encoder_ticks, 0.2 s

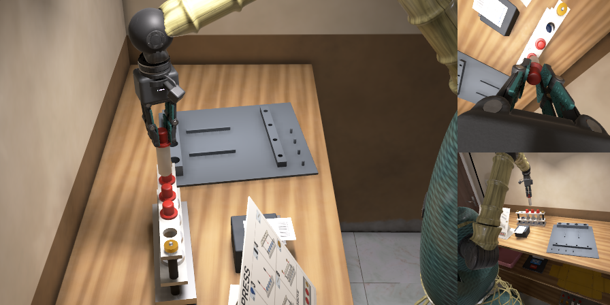R joints 145 -7 36 78 -15 -71 86, 749 153 342, 0 0 -100, 72 69 0, 22. Torso joints 589. Base. Camera 200 1129 1088, 31 -75 -59, -93 -37 -2
3703,1964,2458,2934,1874,1245,3025,22,589,0,0,2048

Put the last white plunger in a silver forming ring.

3711,1930,2480,2921,1896,1237,3056,0,590,0,0,2048
